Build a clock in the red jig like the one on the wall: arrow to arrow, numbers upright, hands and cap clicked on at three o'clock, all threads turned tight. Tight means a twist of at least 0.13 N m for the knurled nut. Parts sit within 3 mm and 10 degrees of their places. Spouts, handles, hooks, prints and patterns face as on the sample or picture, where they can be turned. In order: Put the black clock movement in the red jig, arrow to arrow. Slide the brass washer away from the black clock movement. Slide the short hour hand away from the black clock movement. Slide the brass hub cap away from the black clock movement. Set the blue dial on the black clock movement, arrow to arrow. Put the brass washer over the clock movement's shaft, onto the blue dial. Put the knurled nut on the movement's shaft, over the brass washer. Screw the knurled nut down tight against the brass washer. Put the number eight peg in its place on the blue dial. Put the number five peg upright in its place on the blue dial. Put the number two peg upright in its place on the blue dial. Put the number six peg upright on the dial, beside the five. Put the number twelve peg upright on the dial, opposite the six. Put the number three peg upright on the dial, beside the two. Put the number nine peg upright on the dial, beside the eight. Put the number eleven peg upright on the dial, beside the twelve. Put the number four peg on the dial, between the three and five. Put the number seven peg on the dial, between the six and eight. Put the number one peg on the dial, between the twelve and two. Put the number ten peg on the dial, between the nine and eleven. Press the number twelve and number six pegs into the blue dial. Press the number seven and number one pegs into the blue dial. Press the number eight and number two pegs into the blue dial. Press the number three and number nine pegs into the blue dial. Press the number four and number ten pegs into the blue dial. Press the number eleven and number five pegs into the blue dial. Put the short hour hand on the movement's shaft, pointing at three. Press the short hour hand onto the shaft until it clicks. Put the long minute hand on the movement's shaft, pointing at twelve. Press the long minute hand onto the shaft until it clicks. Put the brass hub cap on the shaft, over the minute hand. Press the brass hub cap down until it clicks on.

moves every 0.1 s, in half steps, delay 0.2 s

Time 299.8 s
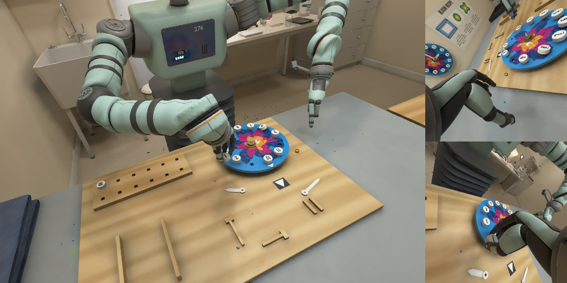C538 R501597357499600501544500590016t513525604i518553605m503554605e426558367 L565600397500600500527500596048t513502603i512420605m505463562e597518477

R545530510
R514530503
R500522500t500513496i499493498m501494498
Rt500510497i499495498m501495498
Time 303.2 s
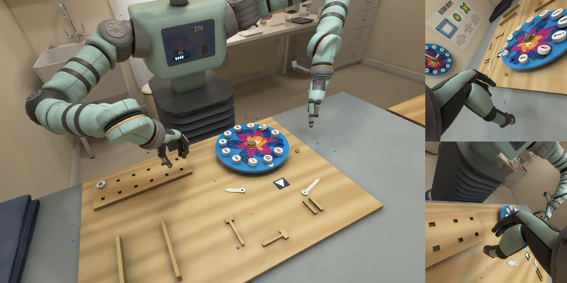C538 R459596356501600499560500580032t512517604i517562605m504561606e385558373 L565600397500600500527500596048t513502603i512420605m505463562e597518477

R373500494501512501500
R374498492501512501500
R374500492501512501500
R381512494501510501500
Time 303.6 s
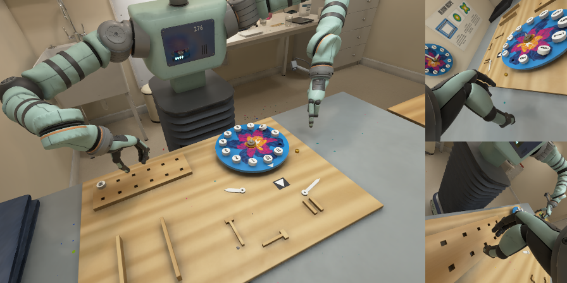C538 R432597354501600500567500574032t512517604i517562605m504561606e366551385 L565600397500600500527500596048t513502603i512420605m505463562e597518477

R398526494501510501500
R435540495
R472550499
R491546503499500501500
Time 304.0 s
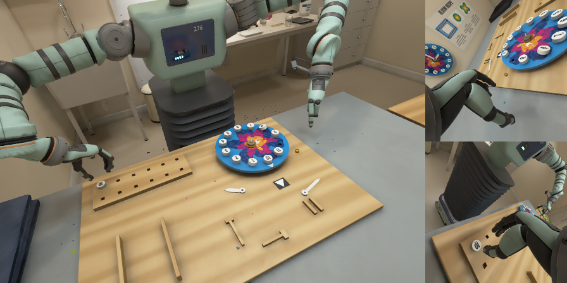C538 R411602352501600500572499570032t512517604i517562605m504561606e357546393 L565599397500600500527500596048t513502603i512420605m505463562e597518477

R499532501
R500516503
hold
hold
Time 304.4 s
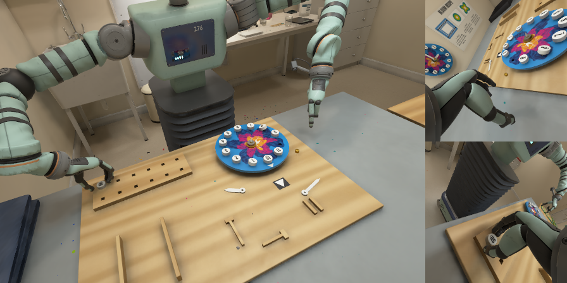C538 R410610352500600500572500570032t512517604i517562605m504561605e358551394 L565600397500600500527500596048t513502603i512420605m505463562e597518477

hold
Rm500501500
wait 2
R503498503
hold
Ri501500500m499501500
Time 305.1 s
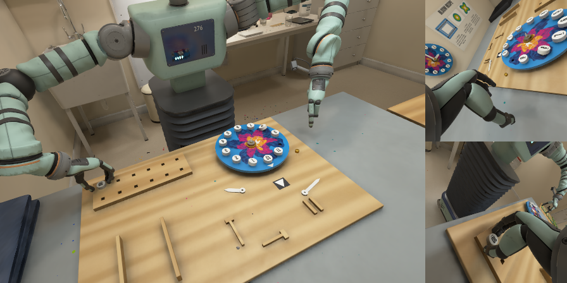C538 R410610352500600500572500570032t512517604i517562605m504562605e358551394 L565600397500600500527500596048t513502603i512420605m505463562e597518477

R500498503
hold
Rt500504500i500496500m500496500
hold
Rt500504500i500496500m501495500
Rt500504500i500495500m500495500
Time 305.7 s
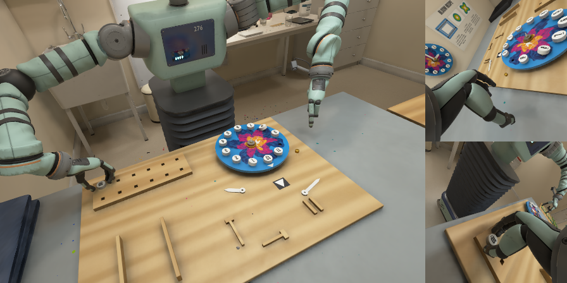C538 R410610352500600500572500570029t512519604i518560605m503560605e358551394 L565600397500600500527500596048t513502603i512420605m505463562e597518477

Rt500504500m500495500
Rt500504500i500495500m500496500
R499498501t500499500i500497500m500499500
Rt500505499i500497499m500498499
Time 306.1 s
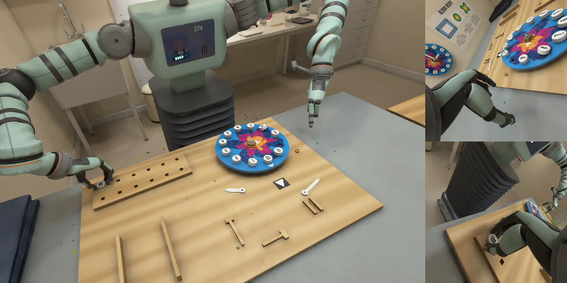C538 R410610352500600500572500570020t513523604i518556606m503555605e358551394 L565600397500600500527500596048t513502603i512420605m505463562e597518477

Rt501511497i499494498m500496498
Rt502516495i499492497m500495498
R500488503
R500468503t501515496i500491498m501494498
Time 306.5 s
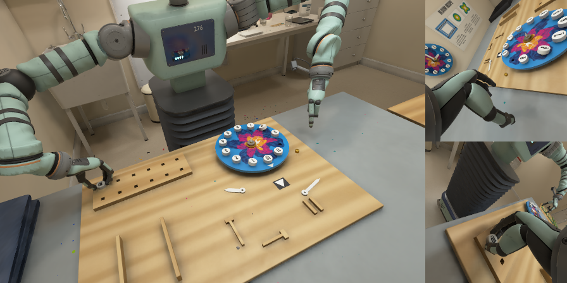C538 R410610352500600500572500570017t513525604i518554605m503554605e358551394 L565600397500600500527500596048t513502603i512420605m505463562e597518477

R511448503t500511497i500492498
R531432509t500509498i500494499m501495499
R560438514
R591466521t500510497i499494498m500495498
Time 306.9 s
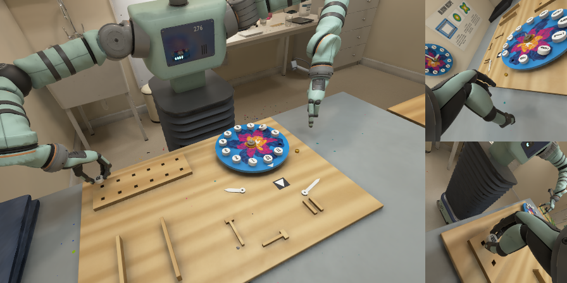C538 R413601353500600500572500570017t513525604i518554605m504554605e357545393 L565599397500600500527500596048t513502603i512420605m505463562e597518477

R611488524t501512497i499493498m500494498
R615496526t501514495i499492497m500494497
R615498526t501515495
R617498527
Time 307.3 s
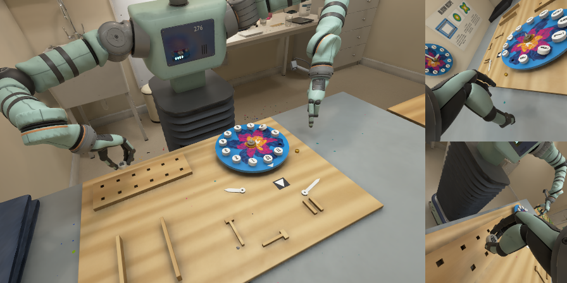C538 R435596358499600500572501570016t513524604i518553605m503554605e365551385 L565600397500600500527500596048t513502603i512420605m505463562e597518477

R618498526
R617498525
R615496526
R617498527
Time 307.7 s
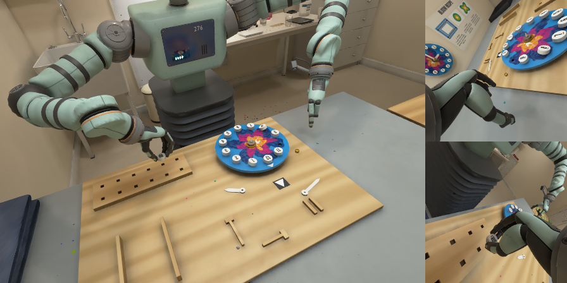C538 R461596363499600500572501570016t513525604i518553605m503554605e381558376 L565600397500600500527500596048t513502603i512420605m505463562e597518477

R617498527
R615498526
R615498526
R617498525
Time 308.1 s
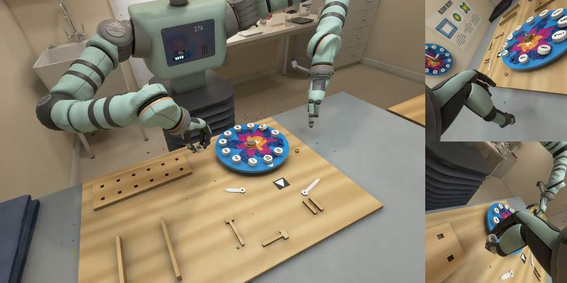C538 R486596368499600500572501570016t513525604i518553605m503554605e403562369 L565600397500600500527500596048t513502603i512420605m505463562e597518477

R615498526
R615498526
R615498526
R615498526
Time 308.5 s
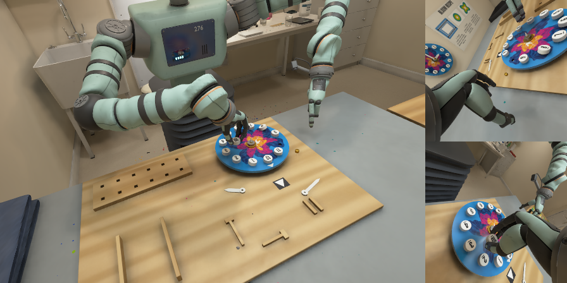C538 R512596374499600500572500570016t513525604i518553605m503554605e427562368 L565600397500600500527500596048t513502603i512420605m505463562e597518477

R605506524
R587520519
R558530514
R525534506
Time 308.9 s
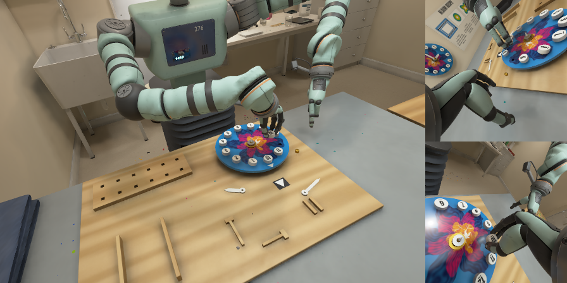C538 R535598378499600500572500570016t513525604i518553605m503554605e450561374 L566600397500600500527500596048t513502603i512420605m505463562e597518477

R504528502
hold
Rt500514496
hold
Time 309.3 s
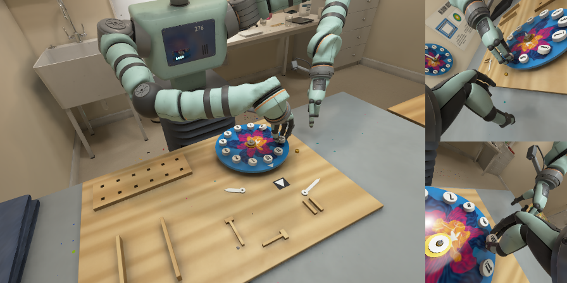C538 R539604379500600500572500570016t513525604i518554605m503554605e453563377 L565600397500600500527500596048t513502603i512420605m505463562e597518477

hold
hold
hold
R494498500
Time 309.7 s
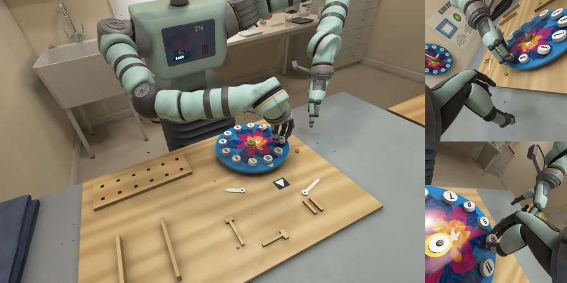C538 R539604379500600500572500570016t512525604i518553605m503554605e453563377 L566600397500600500527500596048t513502603i512420605m505463562e597518477

R494496500500498500500
R496496501
hold
hold
R497500503
